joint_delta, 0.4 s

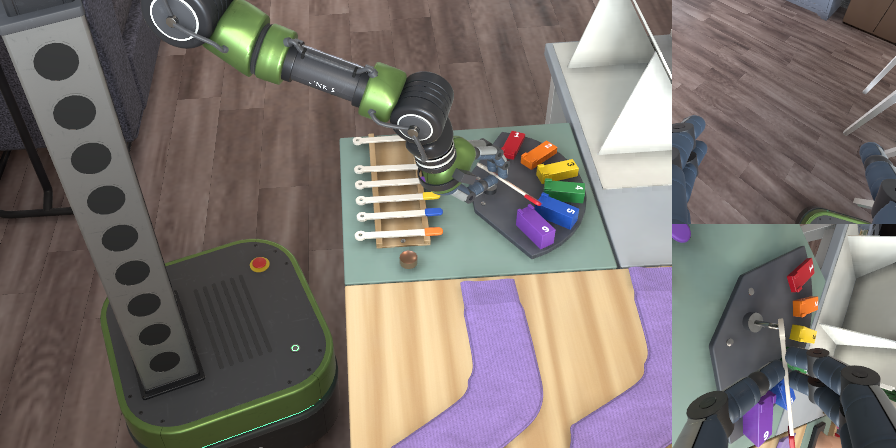R joints 38 -7 81 8 -64 -58, 458 -387 859, 77 18 -62, 58 23 78, 0, tips 0 -7 145, 12 9 146, -12 9 147. L joints 75 -20 108 54 -110 17, 311 420 991, 69 13 -71, 18 -98 0, 126, tips 0 75 145, 12 -74 147, -12 -74 147. Torso joints 819. Base. Camera -58 -1256 1780, 20 67 -71, 93 -35 -7

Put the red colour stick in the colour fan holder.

R382454588347409516500t500511495i500491496m500492496 B500500500
